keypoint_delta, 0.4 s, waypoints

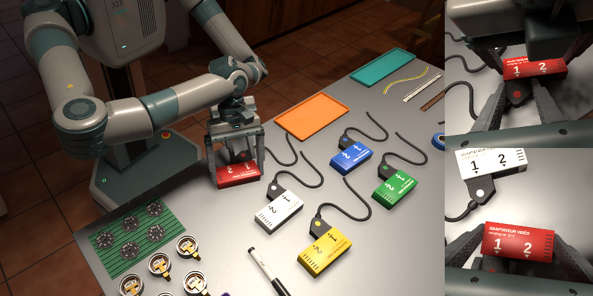R 45 707 572, 10 94 -34, -96 0 -27, 119. L 61 705 635, 21 62 -76, -96 0 -27, 46. Camera 729, 0 72 69, 100 0 0

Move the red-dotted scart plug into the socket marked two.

R500500498492500497511500502 L499500505509500503490500497
